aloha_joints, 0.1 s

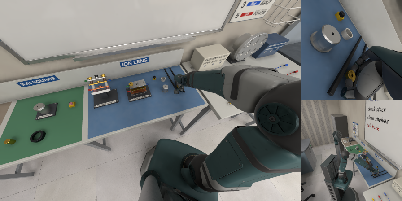R joints -24 6 128 5 -20, 494 197 1, 17 -15 -97, 76 64 3, 11, tips 17 26 107, 18 62 108, 6 44 74. Torso joints 460. Base. Head 23 58. Camera 4 199 547, 49 20 -85, 38 -92 0
[-0.420, 0.111, 2.238, 0.087, -0.354, 0.12, 0.017, 0.026, 0.107, 0.018, 0.062, 0.108, 0.006, 0.044, 0.074, 0.460, 0.000, 0.000, 0.000, 0.395, 1.013]

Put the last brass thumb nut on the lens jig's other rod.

[-0.420, 0.111, 2.239, 0.087, -0.354, 0.00, 0.018, 0.035, 0.103, 0.020, 0.053, 0.103, 0.006, 0.044, 0.071, 0.460, 0.000, 0.000, 0.000, 0.394, 1.013]
